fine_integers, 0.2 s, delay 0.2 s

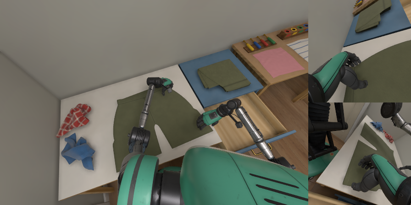R 398 -74 855, 0 0 -100, -37 93 0, 62, tips 15 9 124, 21 85 125, 4 85 125, -12 86 122, -28 88 109. L 640 187 861, -1 0 -100, -84 54 1, 62, tips 15 -8 124, 21 -85 125, 4 -86 125, -12 -86 122, -28 -88 109. Base. Camera 40 123 1714, 50 14 -86, 13 -99 -9
39840,-7398,85509,5869,-30861,66,6180,1499,853,12444,2100,8536,12522,409,8529,12532,-1237,8629,12166,-2795,8781,10885,64036,18744,86124,15069,-27475,-53,6247,1510,-808,12446,2101,-8535,12522,411,-8576,12534,-1241,-8644,12159,-2799,-8777,10887,0,0,0

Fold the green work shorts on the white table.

39768,-6672,82153,6272,-30780,65,6202,1518,857,12441,2095,8579,12520,409,8545,12534,-1242,8649,12165,-2794,8784,10883,66702,18398,82434,14989,-27641,45,6271,1522,-781,12447,2098,-8507,12519,407,-8561,12532,-1246,-8567,12158,-2798,-8781,10885,6,-15,-2
